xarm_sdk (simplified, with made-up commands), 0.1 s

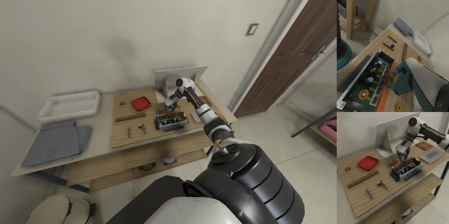R 476 -415 82, 0 0 -100, 43 90 0, 2, tips 15 34 123, 16 58 125, 7 45 63, -10 43 56, -22 41 51. Base. Head -39 45. Camera 69 -57 658, 52 -44 -73, -63 -78 2
arm.set_servo_cartesian([475.8, -415.0, 82.2, -180.0, 0.1, 154.3])
arm.set_gripper_position(19)
arm.move_thumb(14.7, 34.4, 123.4)
arm.move_index(16.5, 58.4, 125.1)
arm.move_middle(6.9, 44.7, 62.7)
arm.move_ring(-10.1, 43.4, 55.5)
arm.move_little(-21.8, 41.5, 50.9)
base.move(0.0, 0.0, 0.0)
head.move(-39.0, 45.4)

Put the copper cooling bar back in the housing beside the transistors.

arm.set_servo_cartesian([475.7, -414.4, 76.7, -180.0, 0.2, 154.4])
arm.set_gripper_position(0)
arm.move_thumb(20.4, 69.8, 104.9)
arm.move_index(23.4, 22.8, 104.5)
arm.move_middle(6.8, 44.7, 62.6)
arm.move_ring(-10.2, 43.7, 55.3)
arm.move_little(-21.2, 40.7, 51.1)
base.move(0.1, 0.0, 0.0)
